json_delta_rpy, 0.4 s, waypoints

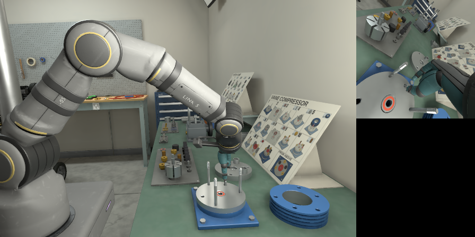R 513 164 76, 0 -2 -100, 30 95 -2, 8, tips 13 24 105, 13 54 105, 5 37 62. Base. Camera 359 -405 368, 4 98 -20, 100 -4 -4

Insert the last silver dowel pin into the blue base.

{"arm": {"position": {"x": -31.8, "y": 71.0, "z": 40.5}, "rotation": {"roll": 0.0, "pitch": 0.2, "yaw": -20.8}, "thumb": {"thumb_x": 0.1, "thumb_y": -0.3, "thumb_z": 0.0}, "index": {"index_x": -0.1, "index_y": 0.0, "index_z": 0.0}, "middle": {"middle_x": 0.0, "middle_y": 0.1, "middle_z": -0.7}}, "base": {"forward": 0.1, "left": -0.6, "turn_left": 0.0}}
